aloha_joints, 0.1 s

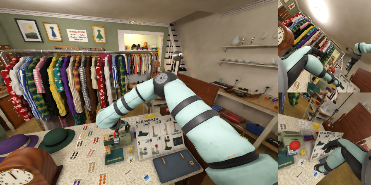R joints 114 32 -119 93 121 -93 172, 495 -127 331, 3 4 -100, 37 -93 -3, 51, tips 13 8 105, 20 71 105, 5 70 105. L joints -11 42 -26 104 -1 43 92, 347 182 266, 21 -96 17, -92 -25 -30, 81, tips 13 10 103, 18 -89 104, 3 -89 105. Torso joints 372. Base. Camera 88 -38 778, 82 -40 -41, -43 -90 1
[-0.196, 0.733, -0.459, 1.823, -0.020, 0.753, 1.608, 1.00, 0.013, 0.010, 0.103, 0.018, -0.089, 0.104, 0.003, -0.089, 0.105, 1.997, 0.562, -2.079, 1.623, 2.113, -1.615, 3.011, 0.63, 0.013, 0.008, 0.105, 0.020, 0.071, 0.105, 0.005, 0.070, 0.105, 0.372, 0.000, 0.000, 0.000]

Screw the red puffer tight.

done
